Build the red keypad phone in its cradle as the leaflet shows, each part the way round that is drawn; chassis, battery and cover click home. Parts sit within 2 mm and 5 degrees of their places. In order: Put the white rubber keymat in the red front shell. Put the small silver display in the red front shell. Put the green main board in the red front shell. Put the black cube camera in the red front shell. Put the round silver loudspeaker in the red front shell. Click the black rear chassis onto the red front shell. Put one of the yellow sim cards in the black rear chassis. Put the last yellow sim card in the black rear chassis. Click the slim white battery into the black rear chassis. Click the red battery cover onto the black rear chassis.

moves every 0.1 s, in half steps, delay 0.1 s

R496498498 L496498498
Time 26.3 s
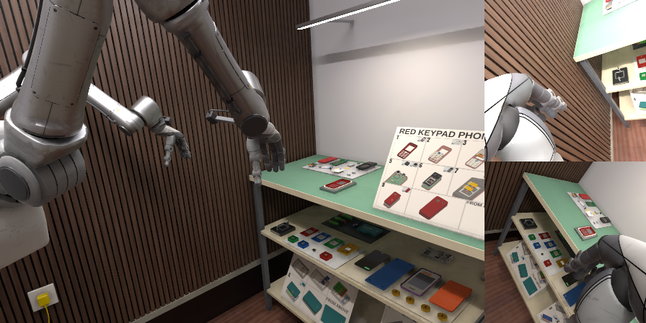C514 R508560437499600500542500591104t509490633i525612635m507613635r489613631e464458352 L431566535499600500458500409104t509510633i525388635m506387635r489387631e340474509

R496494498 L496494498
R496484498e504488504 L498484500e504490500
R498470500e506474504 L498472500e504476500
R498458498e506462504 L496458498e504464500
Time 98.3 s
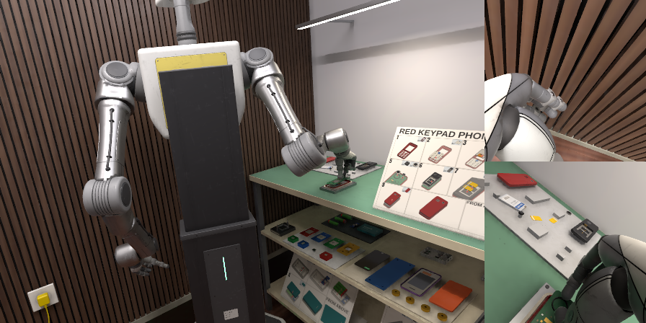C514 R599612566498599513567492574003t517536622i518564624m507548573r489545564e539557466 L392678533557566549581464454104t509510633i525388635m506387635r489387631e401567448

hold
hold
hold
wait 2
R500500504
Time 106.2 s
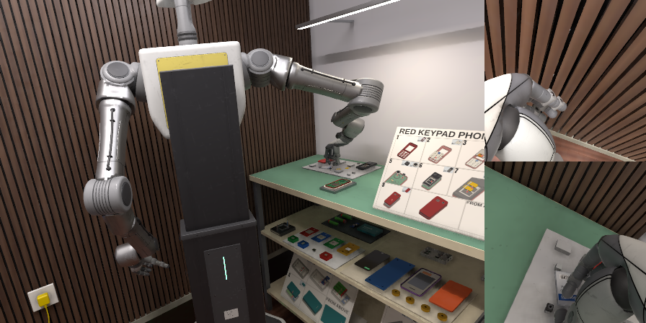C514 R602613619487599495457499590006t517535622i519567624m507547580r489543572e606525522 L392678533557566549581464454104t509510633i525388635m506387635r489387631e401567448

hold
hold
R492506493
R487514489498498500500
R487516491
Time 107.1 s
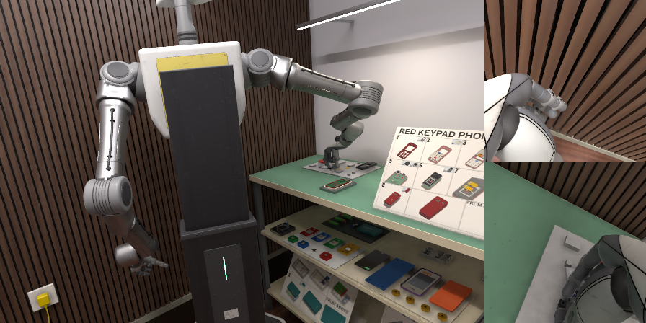C514 R600616617487599494456500590006t517535622i519567624m507547580r489543572e606527522 L392678533557566549581464454104t509510633i525388635m506387635r489387631e401567448

Rt500501500i500498500
Rt501504500i501495500
hold
Rt501505500i501494499
Rt501504500i500494500
Rt501504500i500495500
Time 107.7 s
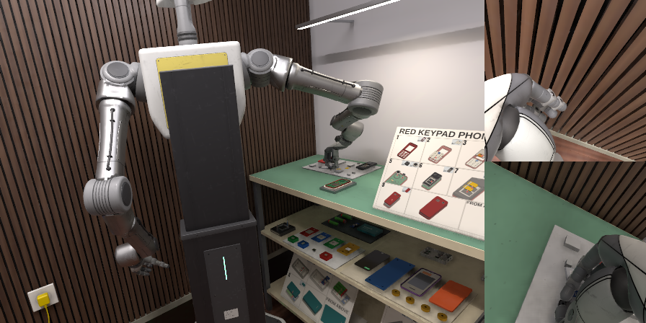C514 R600616617487599494456500590000t518539622i520562624m507547580r489543572e605527522 L392678533557566549581464454104t509510633i525388635m506387635r489387631e401567448

Rt501504500i500495500
Rt500502499i500498498r500500499
Rt501504498i501496497m500500497r500500497
R498494500
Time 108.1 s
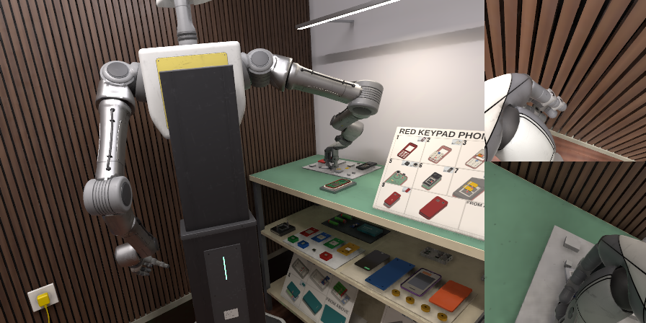C514 R600616617487599494456500590000t518541623i519559625m507547580r489543572e606527522 L392678533557566549581464454104t509510633i525388635m506387635r489387631e401567448

R498488500t501506498i501495498m500500496r500500497
R496484500m500500497r500500497
R496486500
Rm500500497r500501497
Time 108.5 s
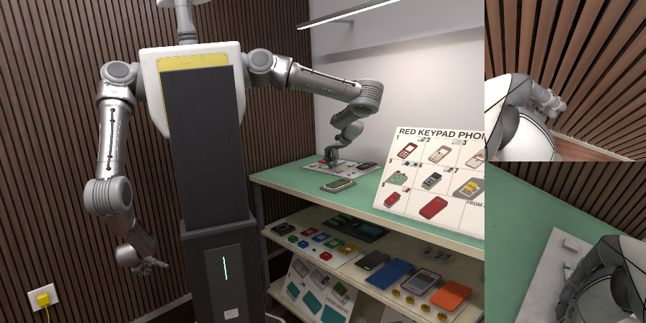C514 R600614617487599494457500590000t518541623i520559624m507547576r489543568e606525521 L392678533557566549581464454104t509510633i525388635m506387635r489387631e401567448

Rm500500497
Rt500504499
Rr500501500
R498494498
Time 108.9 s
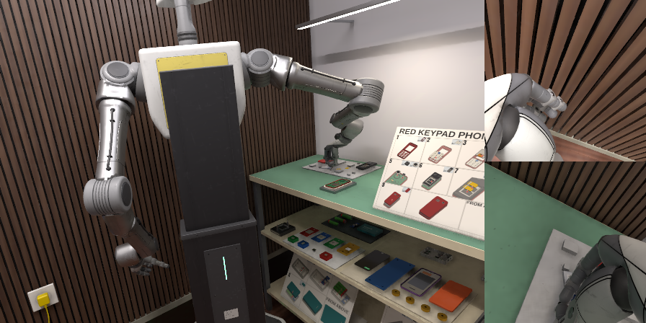C514 R600613617487599494456500590000t518541623i519559624m507547573r489544565e606525521 L392678533557566549581464454104t509510633i525388635m506387635r489387631e401567448

R497476490500500498500i500496498m500500501
R498460474500500496500
R500462440500500494500
R500474410499500492500
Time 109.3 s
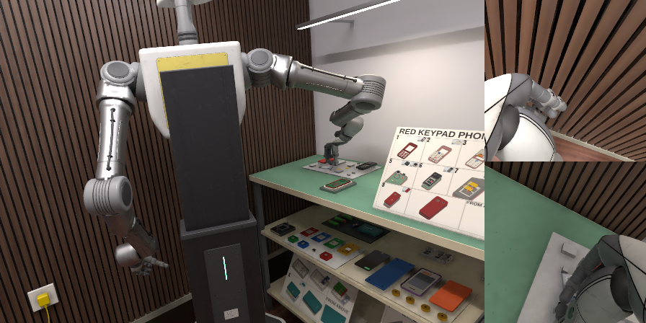C514 R600609614489599494457501590000t518541623i519559624m507547573r489545565e607521518 L392678533557566549581464454104t509510633i525388635m506387635r489387631e401567448

R500484394499498490500
R500488392499498490500
R500496392499498490500t501505498e473474406
R502502392499498490500t501506498i501495498e451512394
